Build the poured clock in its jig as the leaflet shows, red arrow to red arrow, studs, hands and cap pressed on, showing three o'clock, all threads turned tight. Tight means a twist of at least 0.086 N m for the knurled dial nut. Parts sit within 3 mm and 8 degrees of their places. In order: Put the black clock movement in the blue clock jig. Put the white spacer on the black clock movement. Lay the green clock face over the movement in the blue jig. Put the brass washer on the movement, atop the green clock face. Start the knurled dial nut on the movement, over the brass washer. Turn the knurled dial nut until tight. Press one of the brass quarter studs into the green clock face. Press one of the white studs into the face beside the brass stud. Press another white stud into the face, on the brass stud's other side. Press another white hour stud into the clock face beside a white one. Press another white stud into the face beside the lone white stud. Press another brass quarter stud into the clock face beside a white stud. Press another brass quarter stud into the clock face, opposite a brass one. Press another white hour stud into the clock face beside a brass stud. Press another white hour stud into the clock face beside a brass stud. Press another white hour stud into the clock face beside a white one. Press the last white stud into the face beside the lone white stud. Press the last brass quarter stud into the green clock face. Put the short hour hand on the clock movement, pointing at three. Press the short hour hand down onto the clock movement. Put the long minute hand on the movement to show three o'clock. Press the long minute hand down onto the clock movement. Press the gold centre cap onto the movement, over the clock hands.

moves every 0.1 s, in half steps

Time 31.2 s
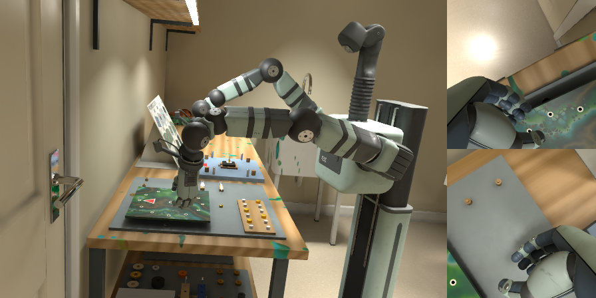C514 R475601575494566425481573566024t513521604i517557605m503558605r489558602e547514605 L477601493468563571474422557025t512480605i518442605m504442606r490442602e557545492

R459514417492556474500 L480554517496506499500
R468530434492544479500 L490552508
R478544456494530486500 L499546504
R489550476495518493500 L504526501
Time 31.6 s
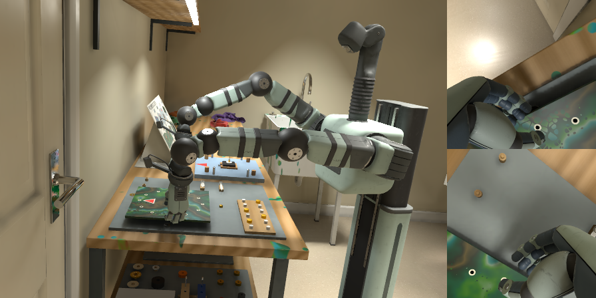C514 R467607560480565426516576563024t513521604i518558605m503558605r489558602e539527600 L473613495470564571475423559025t512480605i518442605m504442606r490442602e554557496

R497548489499508499500 L507508501
R501530496 Lm500499500
R503510500500500500500
Lr500499500
